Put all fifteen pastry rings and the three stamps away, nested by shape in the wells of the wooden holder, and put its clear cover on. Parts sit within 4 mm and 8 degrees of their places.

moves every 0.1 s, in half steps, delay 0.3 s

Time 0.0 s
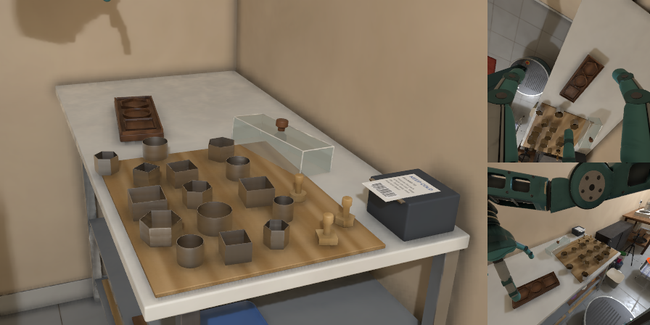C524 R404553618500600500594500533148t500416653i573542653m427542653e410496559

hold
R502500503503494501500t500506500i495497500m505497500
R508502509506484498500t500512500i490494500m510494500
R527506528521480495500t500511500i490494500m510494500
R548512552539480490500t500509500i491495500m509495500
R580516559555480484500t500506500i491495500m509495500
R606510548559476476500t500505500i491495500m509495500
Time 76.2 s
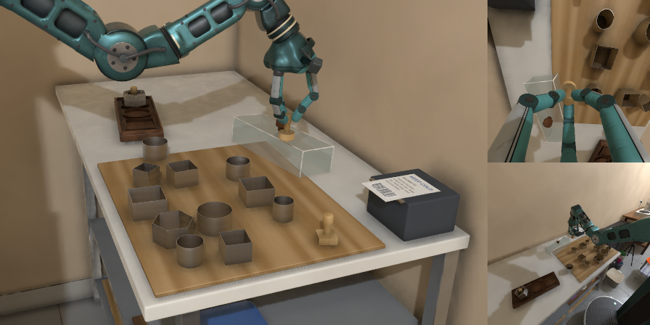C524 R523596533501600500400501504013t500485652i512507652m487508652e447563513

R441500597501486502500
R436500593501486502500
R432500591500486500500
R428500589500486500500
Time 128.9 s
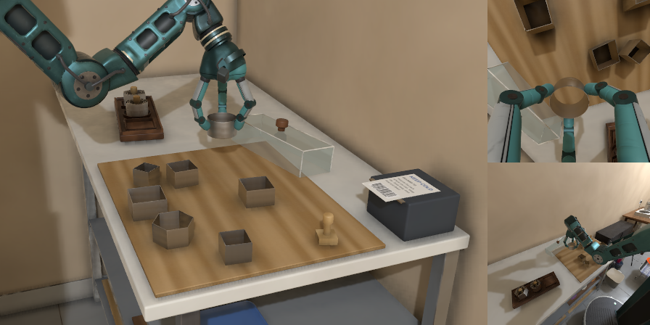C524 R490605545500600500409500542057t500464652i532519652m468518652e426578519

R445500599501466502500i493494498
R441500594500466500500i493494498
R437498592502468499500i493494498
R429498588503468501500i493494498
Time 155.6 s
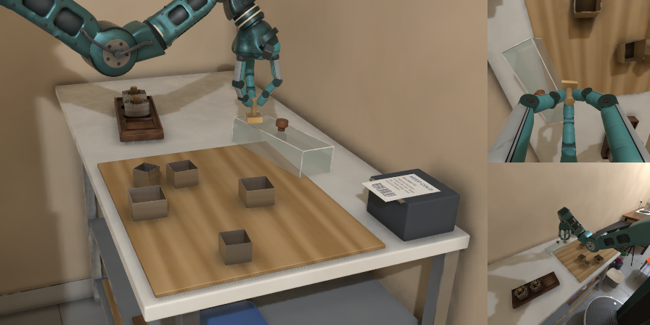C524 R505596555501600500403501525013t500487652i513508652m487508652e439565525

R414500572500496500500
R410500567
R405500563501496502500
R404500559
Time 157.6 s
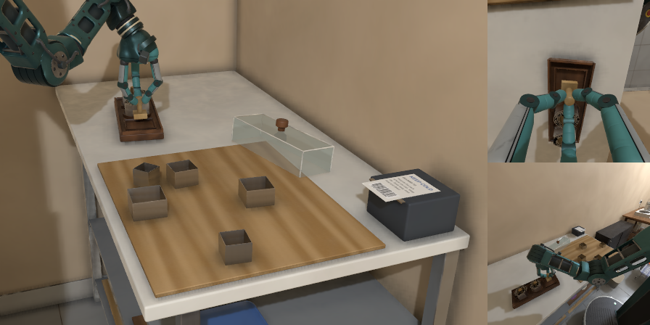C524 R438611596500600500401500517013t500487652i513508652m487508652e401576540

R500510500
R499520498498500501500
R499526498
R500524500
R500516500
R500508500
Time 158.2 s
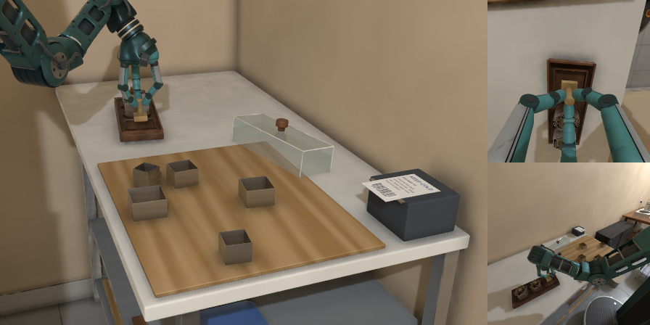C524 R438613595499600499401499517013t500487652i513508652m487508652e401577540

R500502500
hold
hold
Rt500502499i496498498m504498498
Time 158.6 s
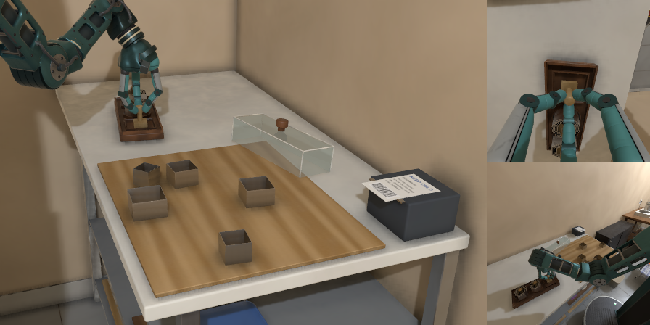C524 R438617595499600499401499517013t500487652i513508652m487508652e401577539

R500502500t500501500i499500500m501500500
Rt500499500i501500500m499501500
R500500500t500498500i501501500m498501500
R500498500t500498500i502501500m498501500
R500494500t500497500i503502500m498501500
R502476499t500491500i507504500m493504500
R504458492t500486500i511507500m489507500
R522456465500504500500t500482500i514508500m485509500
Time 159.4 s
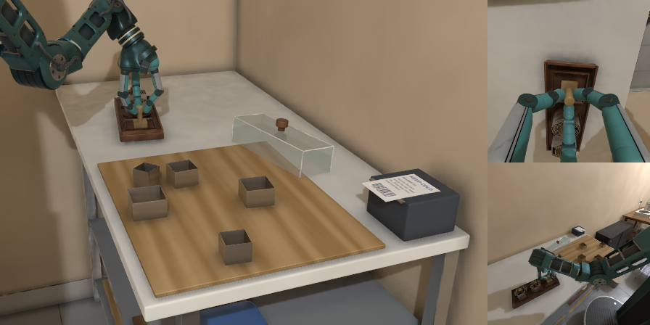C524 R438617595499600499401499517018t500484652i515509652m484509652e401577539

R540466436500508500500m489506500
R551482416500512500500i507504500
R550494407500512500500
R547500402498512501500
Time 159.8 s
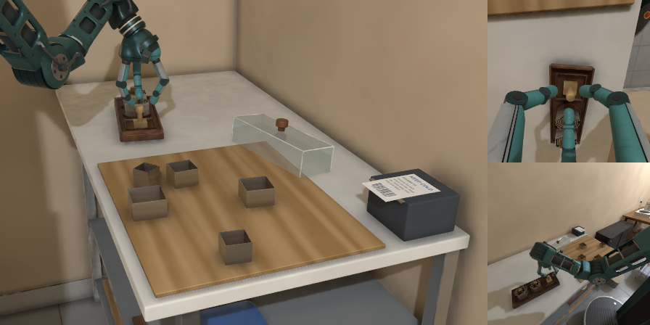C524 R441609591499600499402499519047t500468652i527516652m473516652e402577539

R540500399500512500500
R534500398499512498500
R529500397499512498500
R522500395499512498500
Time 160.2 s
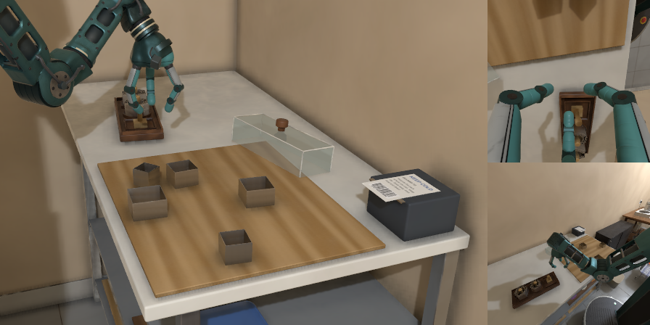C524 R451608571499600500404499527056t500463652i532518653m469518652e406583529

R516500394499512498500
R508502392497512499500
R502504394497512499500
R495516401497512499500
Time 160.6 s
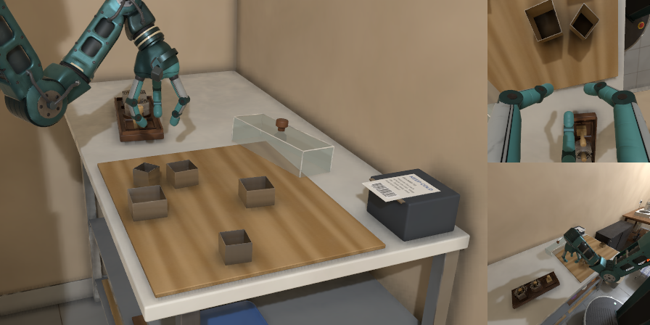C524 R457608550500600501407499536056t500463652i532518653m469518652e406588516

R491528414499512498500
R488534438500510500500
R493534461
R496524483
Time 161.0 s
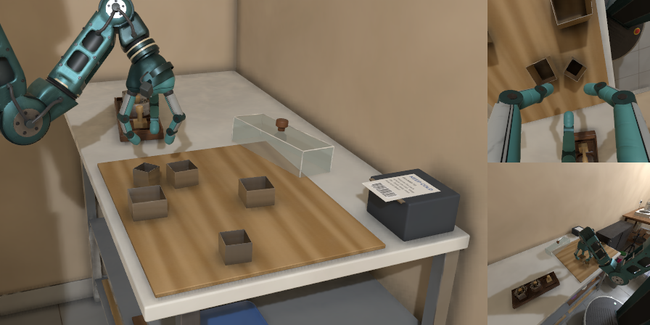C524 R457610529500600500410500544056t500463652i532518653m469518652e401592504

R499512496
hold
hold
hold
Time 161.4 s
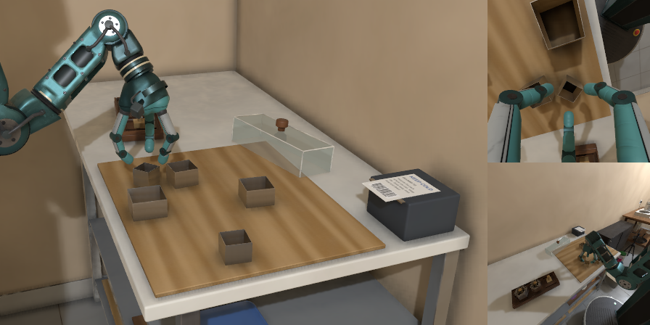C524 R455616521500600501411500547056t500463652i532518653m469518652e395594497

R498520501
R497538502497500499500
R497546502
R498538501500498500500
R500524500
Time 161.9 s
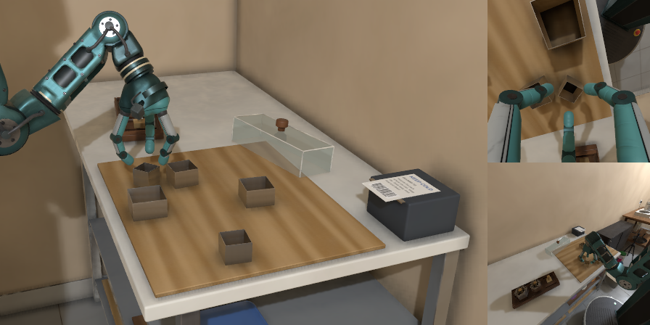C524 R455617521500600500411500547056t500463652i532518653m469518652e394594497

hold
hold
hold
Rt500505500i495497500m505497500
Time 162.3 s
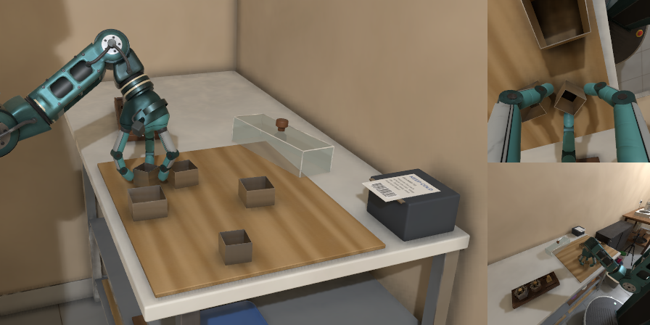C524 R455625522500600499411500546056t500463652i532518653m469518652e391595495

Rt500511500i490494500m510494500
Rt500511500
Rt500503499i495497498m505497498
Rt500503498i493496496m507496496
Ri492496496
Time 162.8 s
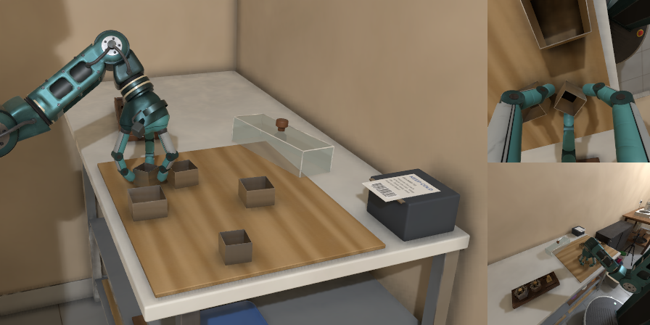C524 R455625522500600500411500546048t500468652i528516653m472516653e391595495

Rm507496497
hold
hold
hold
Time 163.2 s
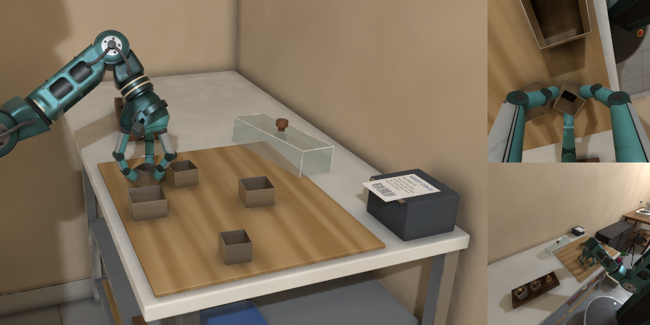C524 R455625522500600500411500546039t500474651i525515652m475514652e391595495

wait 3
R500498500
R500488500
R500474500
R500460500
R500448500
R500448500
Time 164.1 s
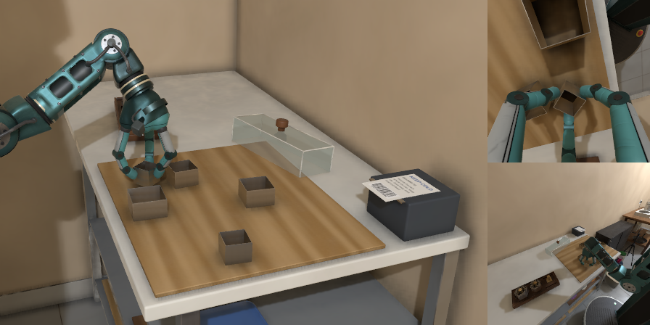C524 R455623522500600500411500546039t500475651i525515652m475514652e391595495

R500458500
R500474500
hold
hold
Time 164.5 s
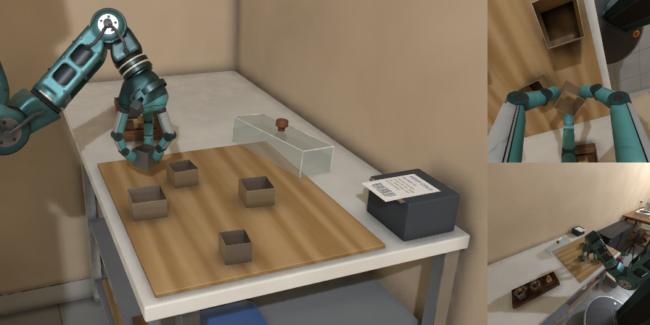C524 R455614522500600500411500546039t500475651i525515652m475514652e395594498

hold
R503482518500494500500
R507466539500488500500
R512464570500480500500
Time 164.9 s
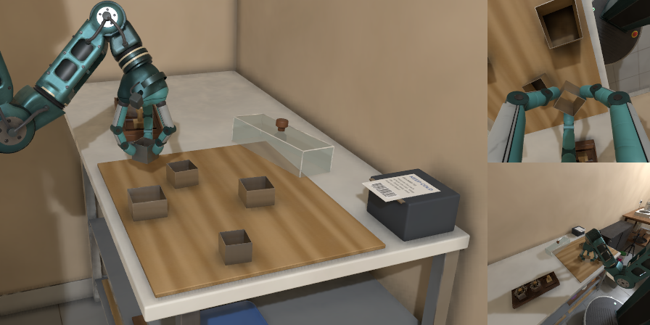C524 R455611522500600500411500546039t500475651i525515652m475514652e396594499

R512472594500472500500
R505484609500468500500
R498494613500468500500
R491500613500468500500
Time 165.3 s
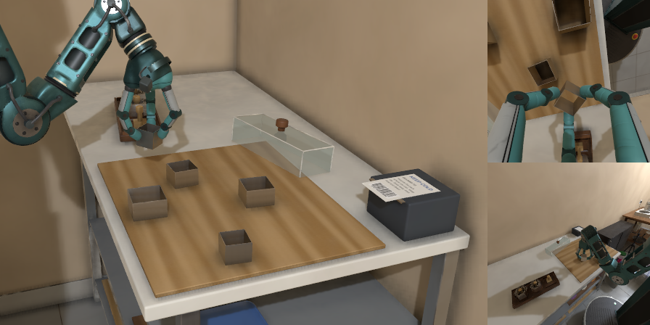C524 R457606532500600499407500536039t500475651i525515652m475514652e401592504

R483500612503470501500
R474500610503470501500
R469500609503470501500
R462500607503470501500
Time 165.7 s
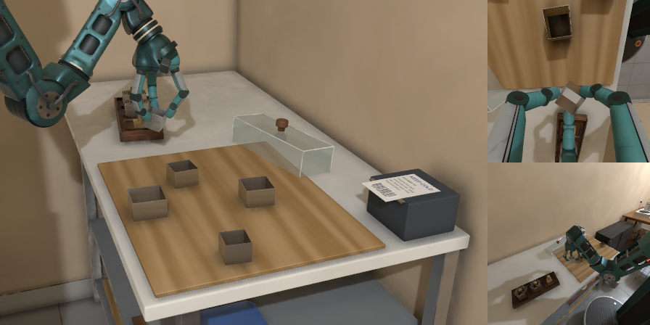C524 R456604555500600498401500514039t500475650i525515652m475514652e406588516

R455500604503470501500
R451500597502472499500
R449502589502474499500
R459506567503480501500
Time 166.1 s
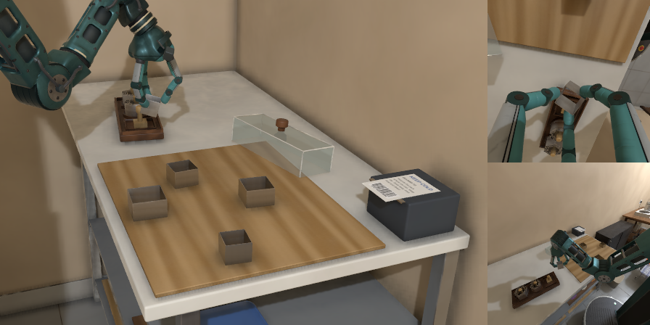C524 R449605577500600499400500492039t500475650i525515652m475514652e405584527

R472510544501486502500
R486510519
R497504507
hold
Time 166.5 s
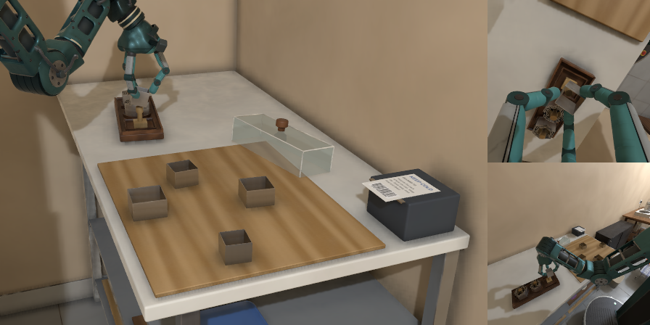C524 R440605594500600499403500476039t500475650i525515652m475514652e402580535

R500500500
R499500498502500499500
hold
hold
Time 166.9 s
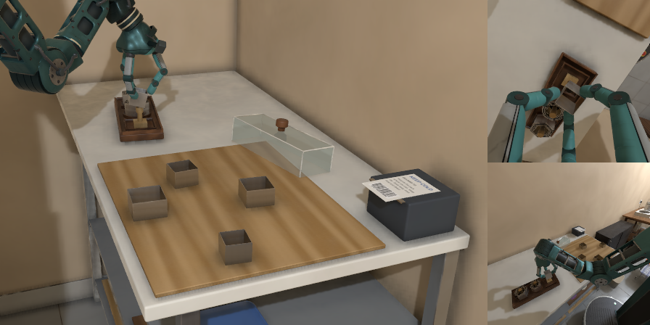C524 R439606596500600499403500474039t500475650i525515652m475514652e401579537

hold
hold
R500498500501500494500
R498496501502500489500
R497496499505498482500
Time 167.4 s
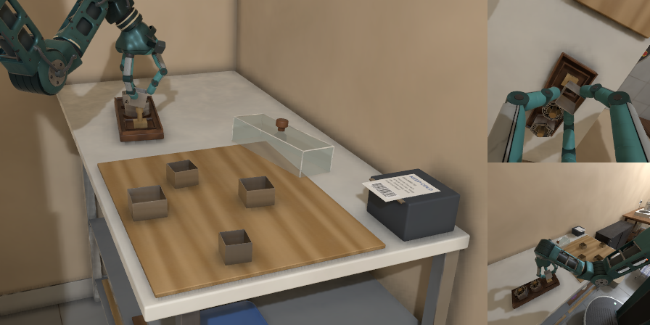C524 R439606596500600500403500474039t500475650i525515652m475514652e401579536

R496496498506500477500
R496496498507500475500
R494496499506500477500
R496496501505500482500
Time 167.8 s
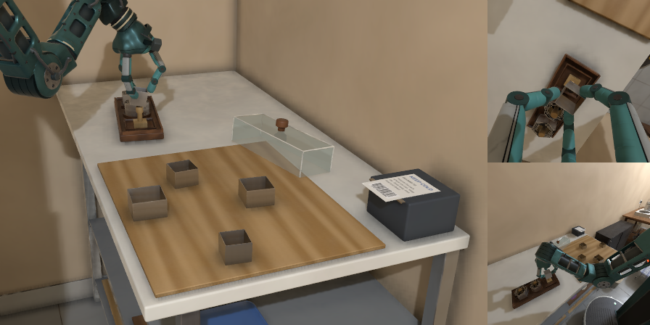C524 R439606596510599502404510473039t500475650i525515652m475514652e399581535

R498498501503500486500
R500500500502500492500
hold
hold
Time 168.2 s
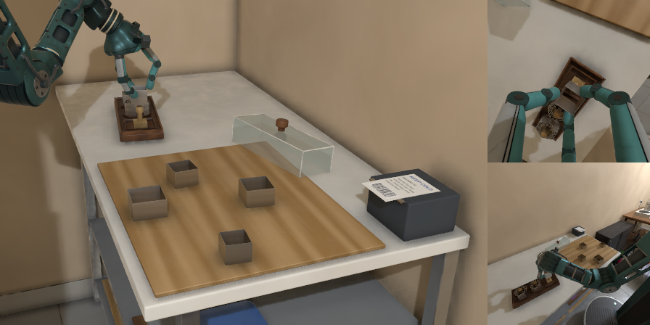C524 R438605596524597506407525474039t500475650i525515652m475514652e394584531

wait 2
R497516499502500499500
R497530499
R499538498
R502538499
